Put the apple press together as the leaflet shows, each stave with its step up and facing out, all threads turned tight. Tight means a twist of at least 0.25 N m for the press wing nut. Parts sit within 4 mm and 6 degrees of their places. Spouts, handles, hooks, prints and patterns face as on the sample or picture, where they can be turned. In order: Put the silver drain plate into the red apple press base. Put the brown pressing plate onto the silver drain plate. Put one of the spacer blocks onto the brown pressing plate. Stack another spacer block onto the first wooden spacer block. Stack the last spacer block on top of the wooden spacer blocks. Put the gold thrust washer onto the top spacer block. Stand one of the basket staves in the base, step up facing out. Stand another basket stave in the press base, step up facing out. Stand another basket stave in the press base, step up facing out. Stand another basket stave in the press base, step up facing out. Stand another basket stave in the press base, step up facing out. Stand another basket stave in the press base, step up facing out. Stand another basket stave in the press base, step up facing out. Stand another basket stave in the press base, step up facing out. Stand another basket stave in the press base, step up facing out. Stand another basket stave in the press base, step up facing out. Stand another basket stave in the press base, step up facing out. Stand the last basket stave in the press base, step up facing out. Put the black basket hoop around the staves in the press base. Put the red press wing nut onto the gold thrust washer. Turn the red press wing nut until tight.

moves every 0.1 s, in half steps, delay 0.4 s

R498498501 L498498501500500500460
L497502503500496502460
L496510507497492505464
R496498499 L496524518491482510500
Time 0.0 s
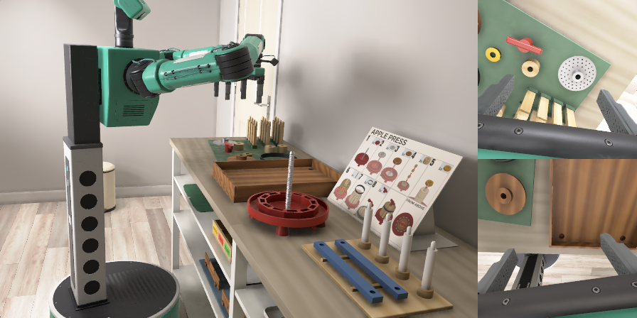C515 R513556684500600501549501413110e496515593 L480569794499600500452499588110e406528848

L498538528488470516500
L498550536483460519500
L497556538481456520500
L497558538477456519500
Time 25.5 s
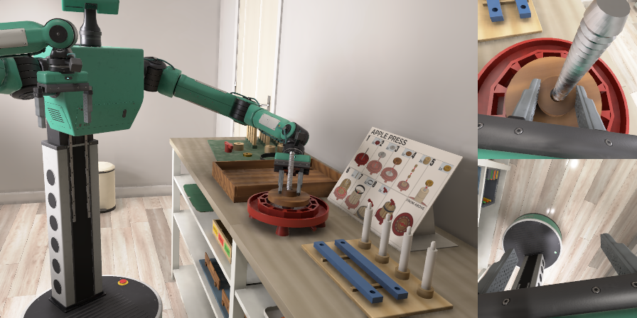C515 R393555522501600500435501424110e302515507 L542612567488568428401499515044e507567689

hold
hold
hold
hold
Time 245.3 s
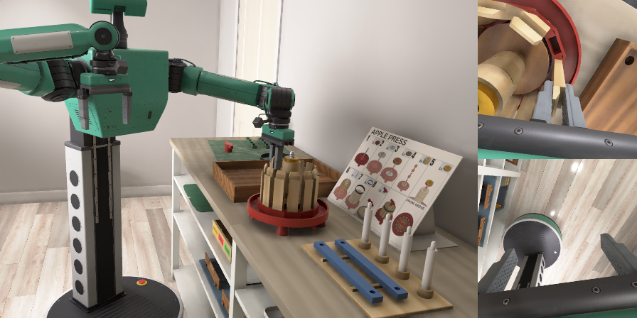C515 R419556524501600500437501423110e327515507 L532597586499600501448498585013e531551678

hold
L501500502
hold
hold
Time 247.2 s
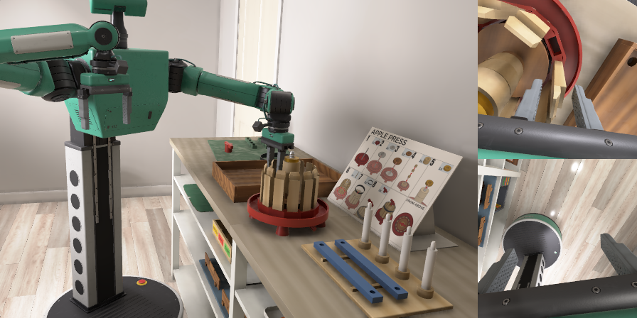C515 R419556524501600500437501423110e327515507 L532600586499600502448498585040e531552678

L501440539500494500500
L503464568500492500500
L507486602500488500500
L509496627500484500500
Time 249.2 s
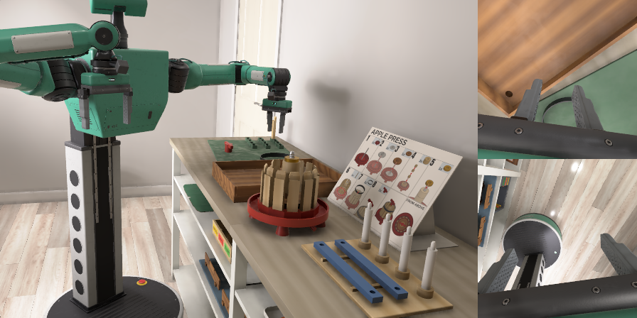C515 R419555524500600500437501423110e328515507 L540587694500600500413500550040e496533776

L507502639502482500500
L507502639500482498500
L508502640500482498500e433486521
L508500640500482498500e447492514
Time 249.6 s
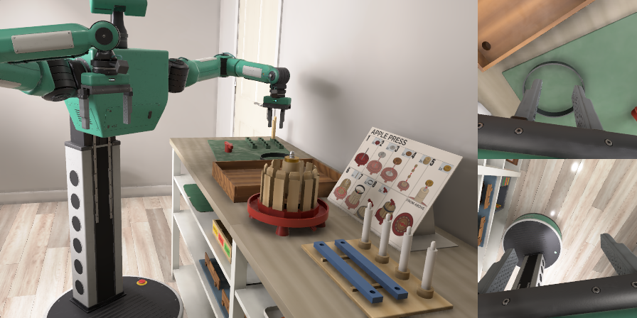C515 R419555524500600500437501423110e328515507 L542588724499600500408499538040e476526788

L509502638502480500500e458496511
L507502639502480500500
L507502637500482500500
L508502640500482498500
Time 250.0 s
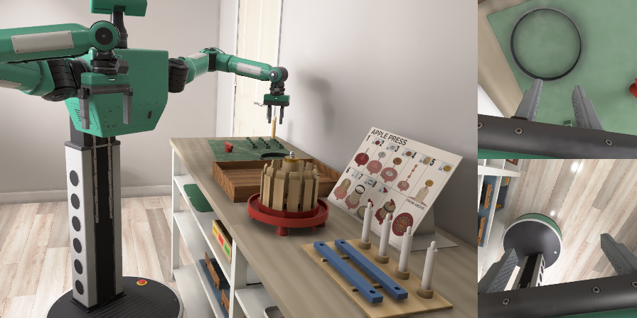C515 R419555524500600500437501423110e328515507 L544589749500600499404500527040e464522792

L509502638502482499500e498506501
L507502639502482500500e504514501
L508502640500482500500
L509502638500482498500
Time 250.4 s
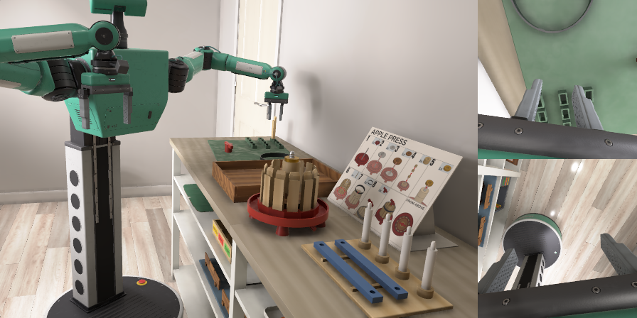C515 R419555524500600500437501423110e328515507 L546589782500600499401500512040e455521794

L509502638502482499500
L509502636502482499500
L510502625502482500500e570530481
L507502611502484500500
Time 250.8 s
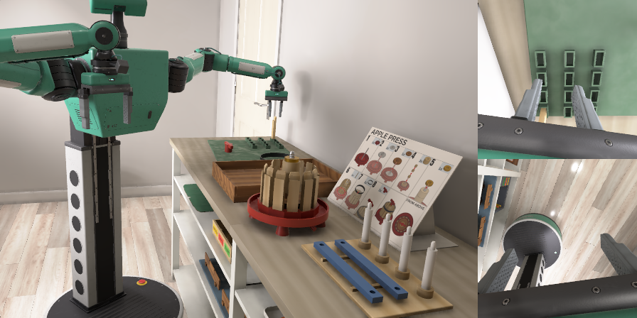C515 R419555524500600500437501423110e328515507 L548590812500600499400500499040e458523794

L506500579502490499500
L503498548502494499500
L502496519
L499498504
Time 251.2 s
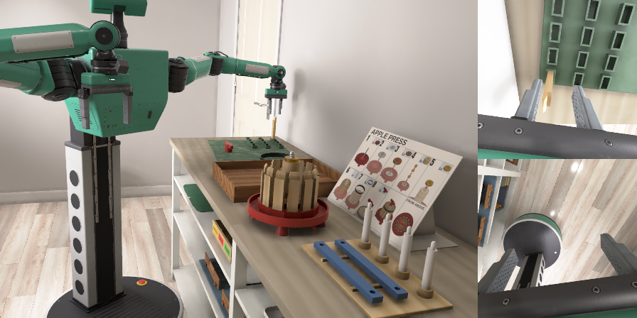C515 R419555524500600500437501423110e328515507 L550591836500600499401500487040e467527792

hold
hold
hold
hold
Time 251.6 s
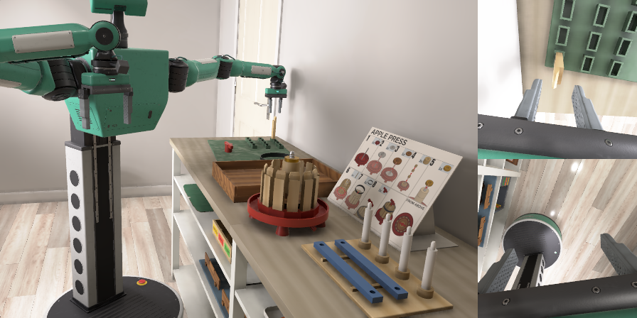C515 R419555524500600500437501423110e328515507 L551591845500600500401500483040e477530788

L499496496
hold
L497496497
hold
hold
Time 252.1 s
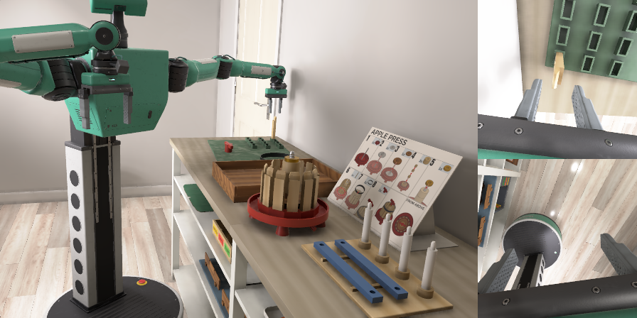C515 R419555524500600500437501423110e328515507 L551591845500600500401500483040e477530788

L496508501
L496520501
L498538500
L498552500
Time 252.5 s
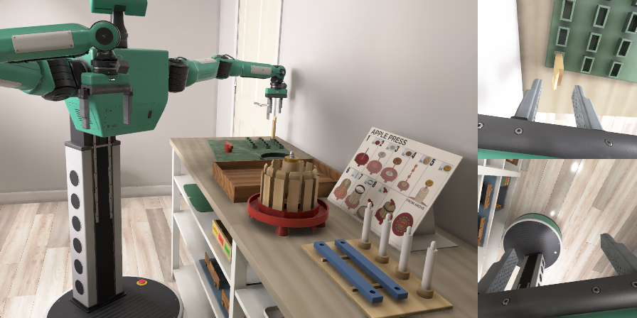C515 R419555524500600500437501423110e328515507 L551591844500600500401500483040e477530788

L498550500
L498538500
L496526499
L496516499
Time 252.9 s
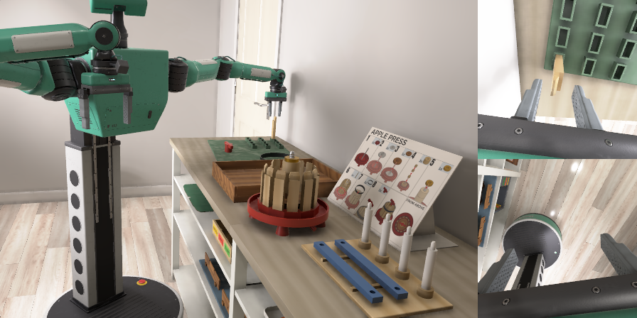C515 R419555524500600500437501423110e328515507 L551597845500600500401500483040e478531788

L496506499
hold
hold
L498498501500500500460
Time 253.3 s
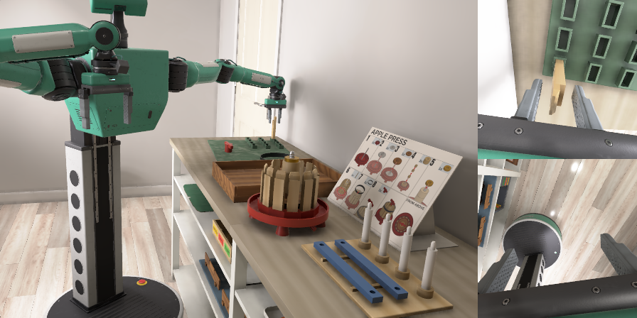C515 R419555524500600500437501423110e328515507 L551605845500600500401500483040e479535787

hold
hold
hold
hold
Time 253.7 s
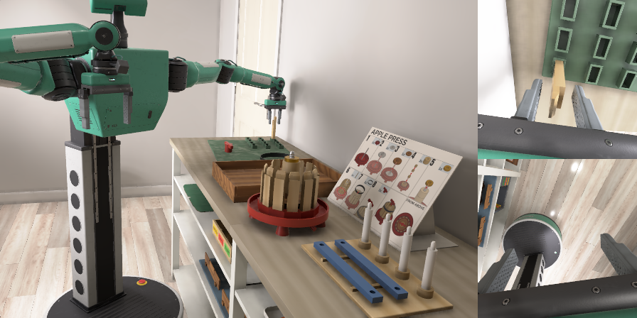C515 R419555524500600500437501423110e328515507 L551606845500600500401500483038e479535787

L499496498500500500500
hold
hold
hold
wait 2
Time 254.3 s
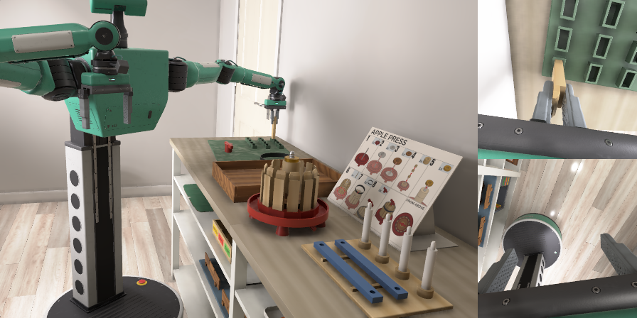C515 R419555524500600500437501423110e328515507 L551606845500600500401500483013e480535786

L496498501
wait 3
L496480499
L497462497
L494440490
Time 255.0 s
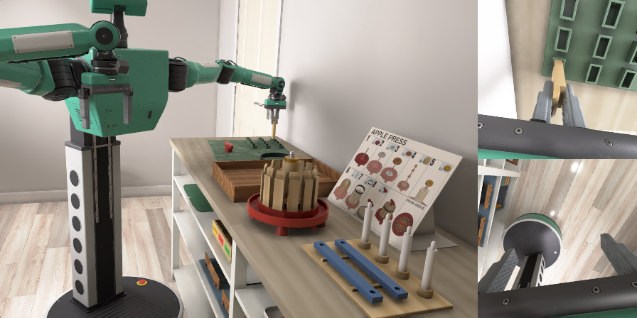C515 R419555524500600500437501423110e328515507 L551606845500600500401500483013e480535787

L493428476500502500500e464470514
L488438446500504500500e439472525
L486460412498506500500e424468525
L482480385498508500500e421468523
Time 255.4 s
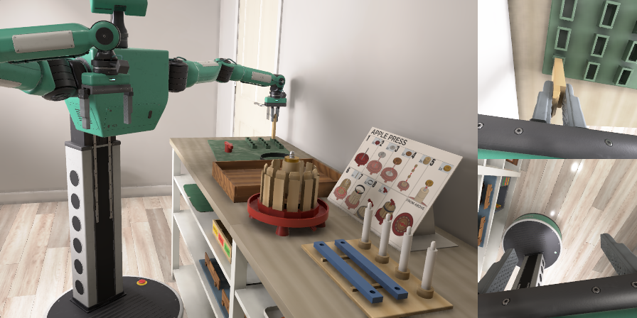C515 R419555524500600500437500423110e328515507 L551601844500600500401500483013e479534787

L480492368498510500500e430472517
L480496358498510500500e444478512
L478496357498510500500e455484508
L478496357498510501500e466488504
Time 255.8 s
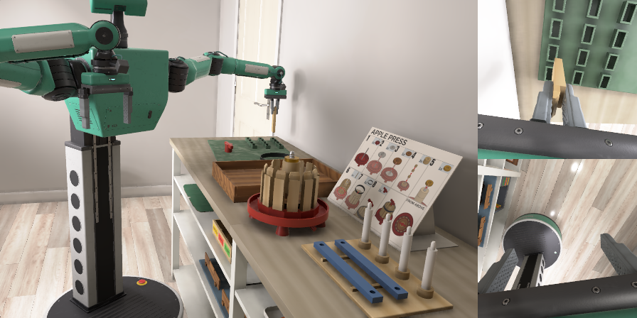C515 R419555524500600500437500423110e328515507 L548591828500600501401500487013e463525793

L478498357498510501500e481490502
L478498357498510501500e492492500
L477498359498510501500e504498499
L477496359498510501500e515500497
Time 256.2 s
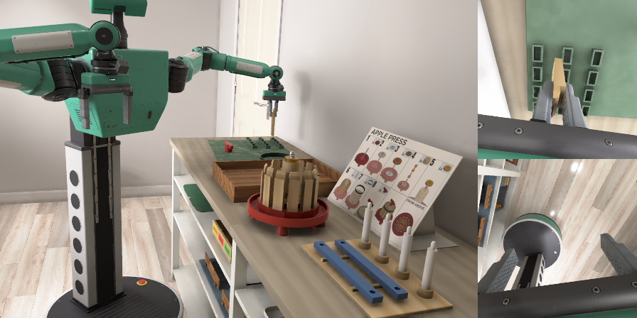C515 R419555524500600500437501423110e328515507 L545590802500600501400500494013e454521795

L478498357498510500500e524502495
L478498357498510500500e534504494
L480496358498510501500e549512491
L479496360498510501500
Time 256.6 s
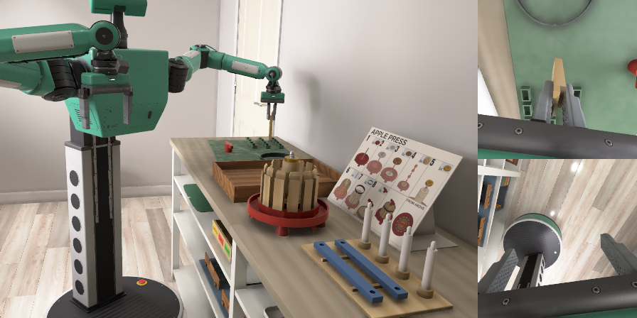C515 R419555524500600500437500423110e328515507 L540589770500600501400500502013e452519795

L479498360498510501500
L479496362498510500500
L479496362500510500500
L479496362500510500500e599542462
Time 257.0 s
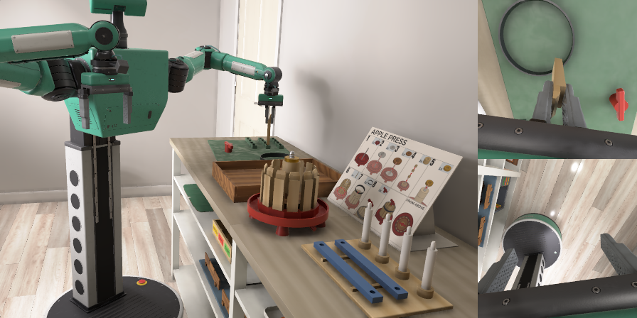C515 R419555524500600500437501423110e328515507 L537589744500600501400500508013e458520794

L479496360500510500500
L479494362498510501500
L479496362498510501500
L478496364500510500500
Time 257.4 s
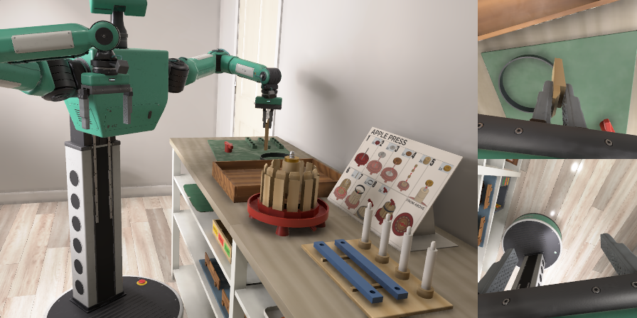C515 R419555524500600500437501423110e328515507 L532589711500600501401500516013e479526786

L478496364500510500500
L479494362500510500500
L479494362498510500500e594540372
L479496362498510500500e582534361
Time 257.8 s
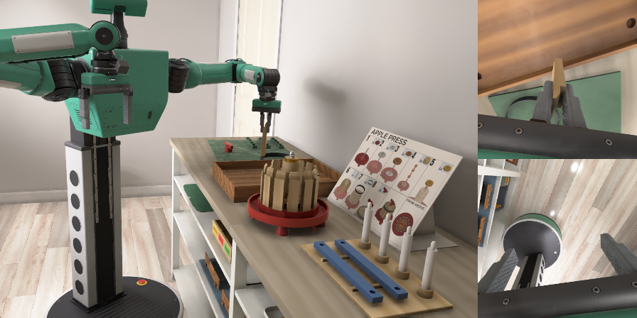C515 R419555524500600500437500423110e328515507 L528588682499600501403499523013e503536770

L480494364500510500500e570528358
L478496364500510500500e557526351
L480496364498510500500e544516354
L483494362498510500500e532510353
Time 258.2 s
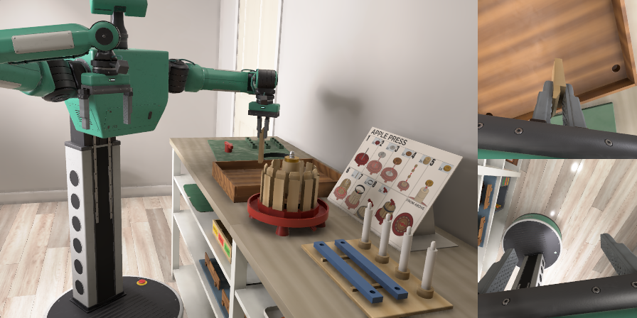C515 R419556524500600500437501423110e328516507 L525588656499600501404499529013e518544751

L487494363498510500500
L495494363498510500500
L503496363498510500500
L514496370498510500500
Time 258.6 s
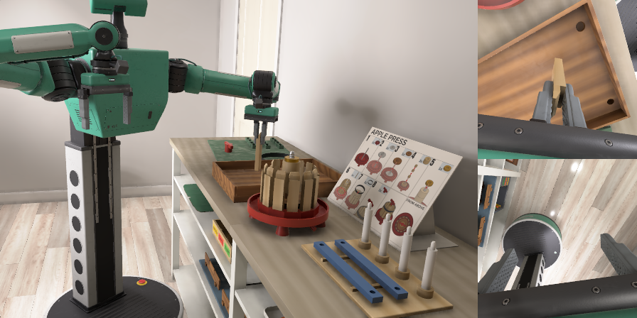C515 R419556524500600500437501423110e328515507 L520587623499600501407499537013e532549713

L521496382498508500500
L525500409499506498500
L523508438499504498500
L516520469
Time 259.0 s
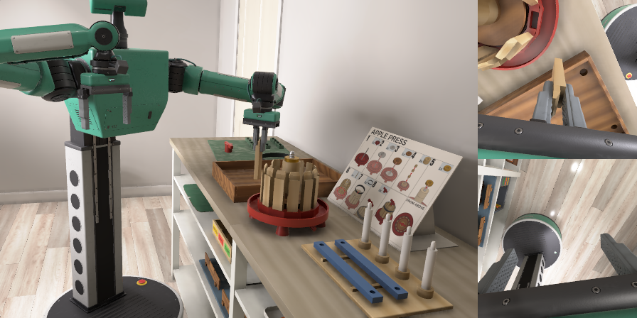C515 R419556524500600500437501423110e328515507 L520587597499600501410498543013e533549691

L510526492498502500500
L505520503
hold
L500498502
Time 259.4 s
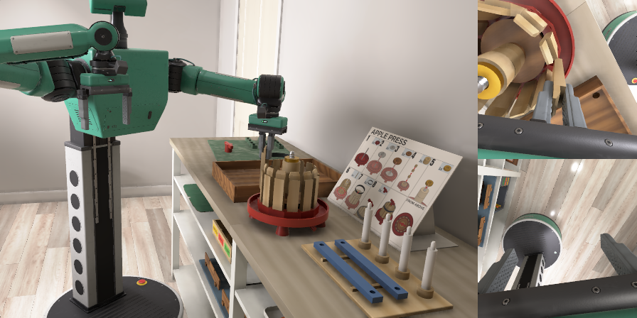C515 R419556524501600500437501423110e327515507 L524589578499600501412499547013e529548670

hold
hold
hold
L501498506
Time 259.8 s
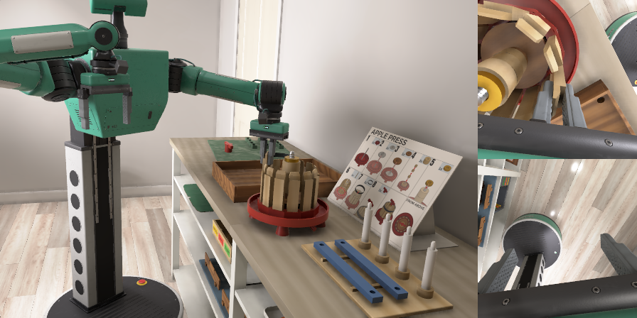C515 R419555524501600500437501423110e327515507 L525591578499600501412499547013e529549670

L503498507
hold
L501498504
hold
L499498504
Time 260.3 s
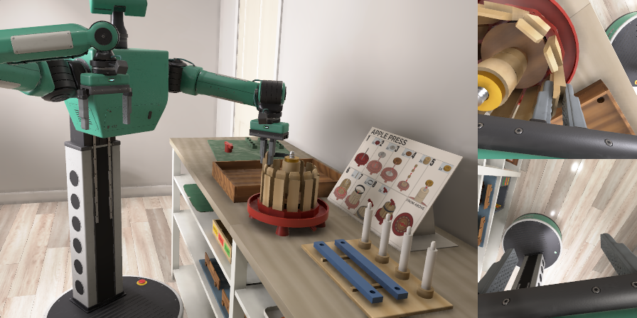C515 R419556524501600501437501423110e327515507 L525591579499600501412499547013e529549670

L499500504
L501506504
L501512504500502500500
L501514504
L499514504
L499516504
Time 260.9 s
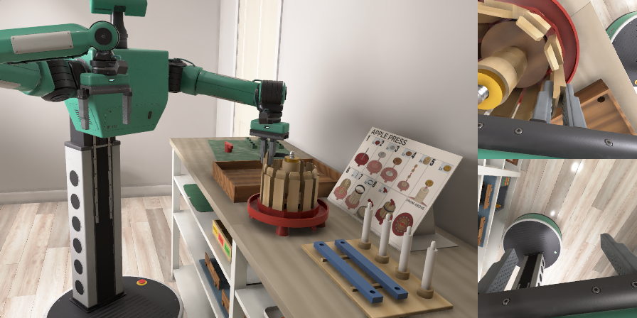C515 R419556524501600500437501423110e327515507 L525592579499600501412499547013e530550671

L499520504
L501524504
L501520504
L501514504
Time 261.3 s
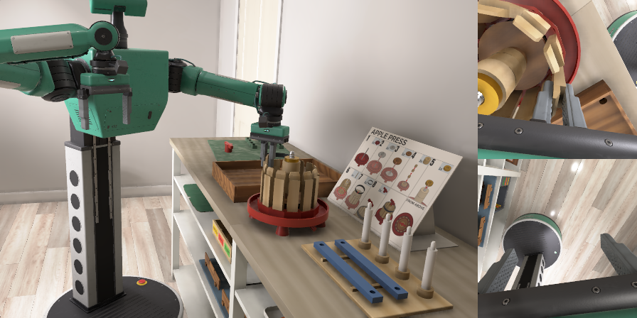C515 R419556524501600501437501423110e327515507 L525594579499600501412499548013e529551671

L501508504
hold
hold
L501498502500500500500
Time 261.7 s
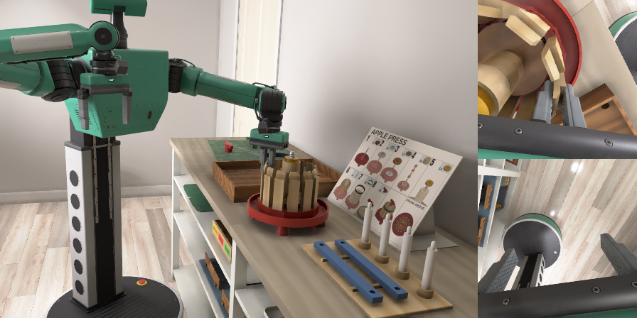C515 R419556524501600501437501423110e327515507 L525599579499600500412499548013e529553671

hold
hold
L499498504
L499498504500500500527
hold
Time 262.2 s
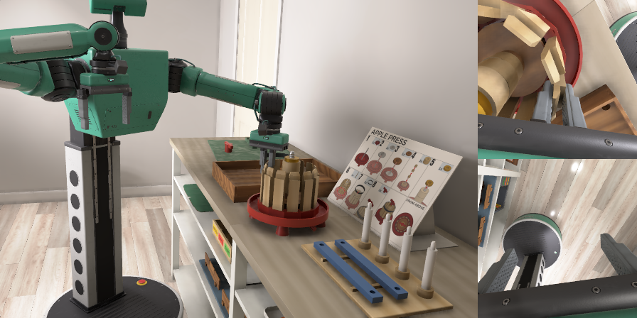C515 R419556524501600500437501423110e328515507 L525600579499600500412499548013e529554671

hold
hold
hold
hold
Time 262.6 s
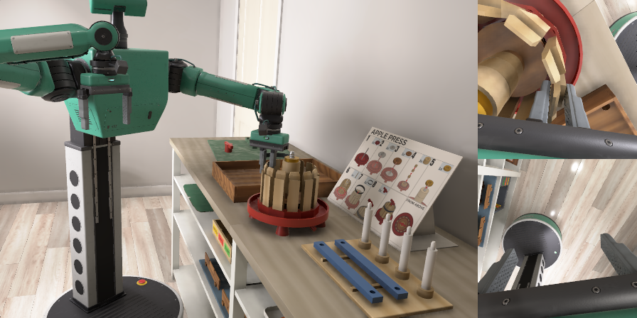C515 R419556524501600501437501423110e328515507 L525600579498600500412498548029e529554671

hold
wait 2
L499486504500500498490
L499470506
L499446506500500500500
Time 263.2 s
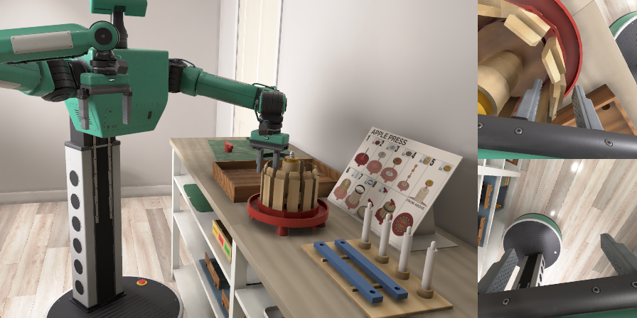C515 R419556524501600500437501423110e327515507 L525600579498600501412498548040e529554671

L499432512
L499442531498498501500
L500466553493496503500
L501494584488494506500
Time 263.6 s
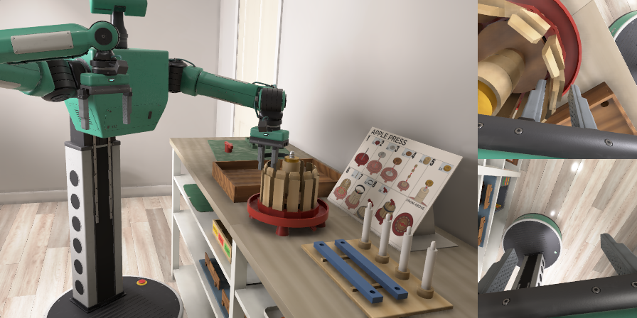C515 R419556524501600501437501423110e327515507 L525594579499600501412499548030e530551671

L501510609486494507500
L500516623486494507500
L499518627486492507500
L499520629486492509500
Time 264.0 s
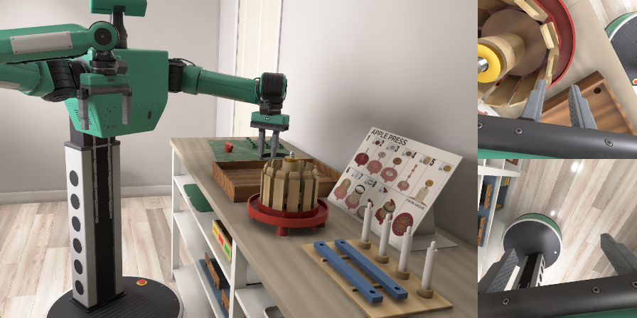C515 R418556524501600501437501423110e327515507 L525586586498600498411499546030e531548677

L501520630484492508500
L501520630484492507500
L501518630484492507500
L501516630484494507500
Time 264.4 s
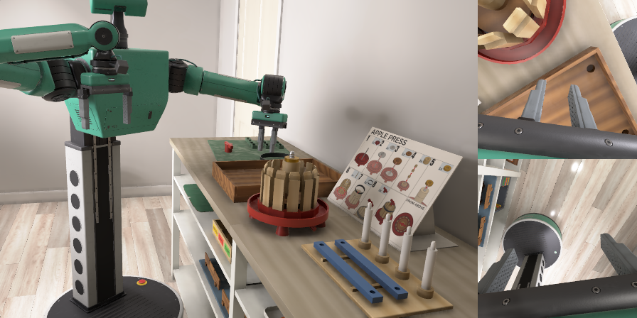C515 R419555524501600501437501423110e327515507 L526590615493599485409499541030e531553715

L501518630484494507500
L499518627484492507500
L501518628484492507500
L501518628485492505500
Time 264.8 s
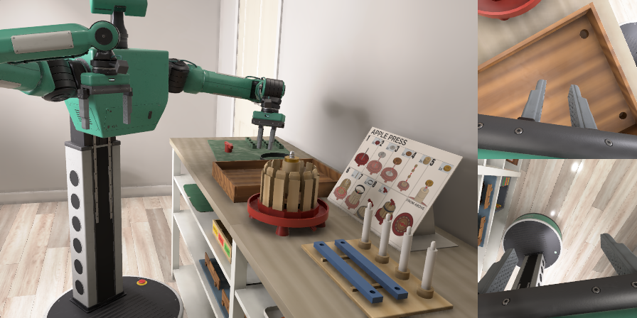C515 R419555524501600501437501423110e328515507 L526594639490596474407500536030e523551741

L501516628485492505500e395416578
L501516628485492505500e397426564
L503516628483492504500e405438548
L503518628483492504500e411450539
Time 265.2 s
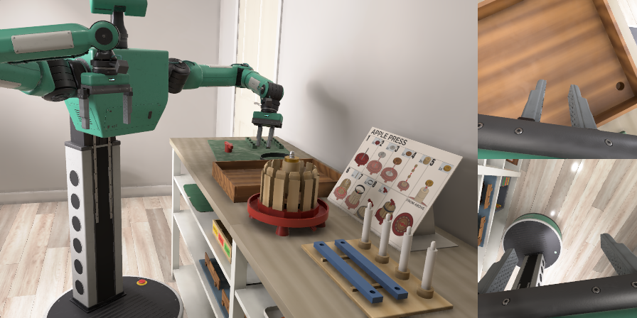C515 R419555524500600500437501423110e328515507 L527598669487591461405500531030e497533775

L503518628485492505500e419468532
L501518628485492503500
L501516628483494502500
L501516628483494502500
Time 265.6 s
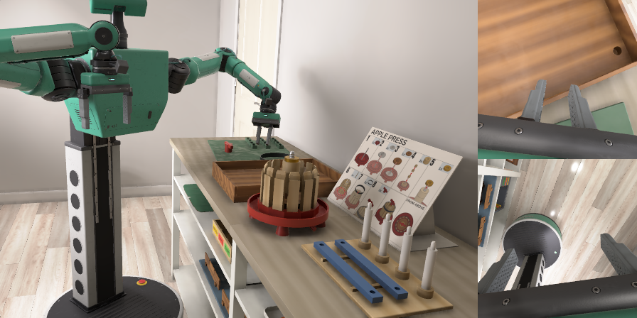C515 R419555524500600500437501423110e328515507 L527601693487586451403500525030e481521785

L501516626483494502500
L502514615485494503500
L502512599487494501500
L500508570492496500500e484516507
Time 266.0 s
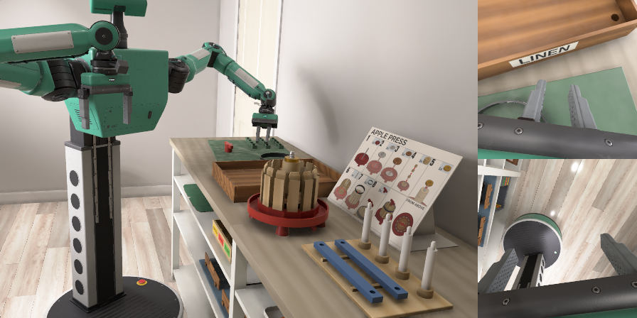C515 R419555524500600500437501423110e328515507 L528606723488578438402500519030e462517792

L498506543496498501500e491512504
L498502518e498506501
hold
hold
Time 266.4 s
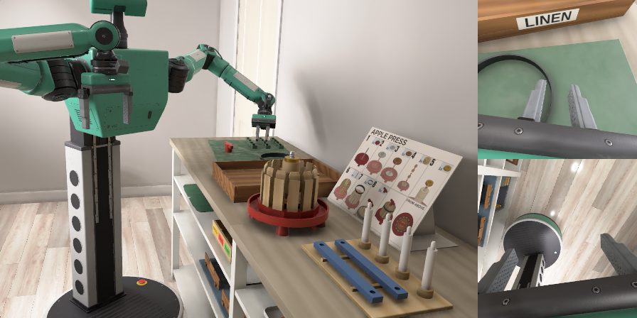C515 R419555524500600500437501423110e328515507 L529608744490571430401501515030e456520794

hold
hold
hold
L496498499
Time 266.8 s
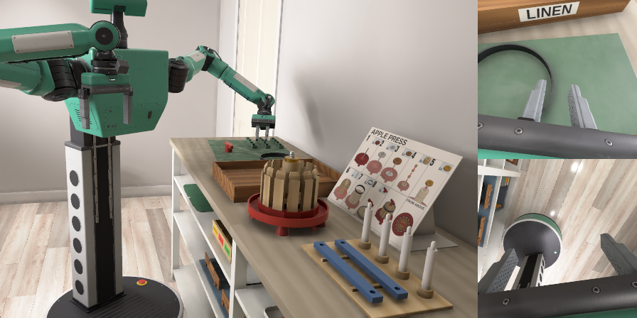C515 R419555524500600500437501423110e328515507 L529609746490571430401500514030e456521794

L497498497
L497498497
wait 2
L497510495
L498524489
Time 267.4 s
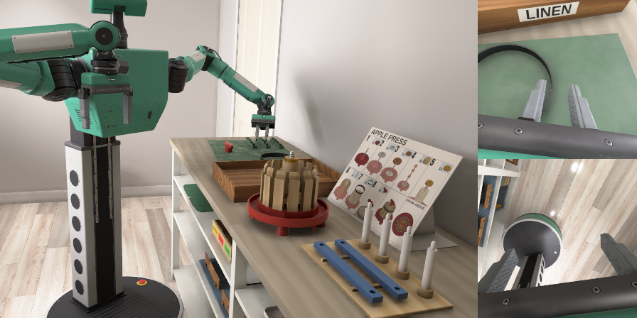C515 R419555524500600500437501423110e328515507 L529609746490571430401500514030e456521794

L499546479
L500564473500498500500
L499566477
L499554487
